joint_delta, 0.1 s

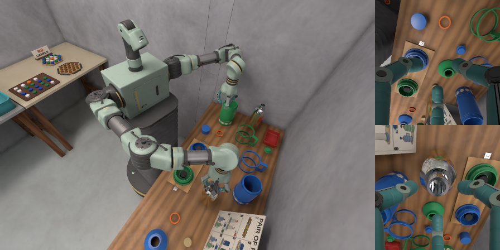R joints 98 8 -99 59 -112 106 24, 610 -42 273, 0 0 -100, -99 13 0, 62, tips 0 -39 146, 34 20 146, -33 19 147. L joints 100 68 -79 125 -123 131 78, 369 331 344, 0 -1 -100, 40 91 0, 46, tips 0 31 147, 27 -16 147, -27 -15 147. Torso joints 426. Base. Camera 698 -355 1025, -42 47 -78, 71 70 4

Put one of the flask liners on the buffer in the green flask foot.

R500501500498500500498499t500500500i500500500m500500500 L500499500500500500501499i500500500m500500500 B500500500
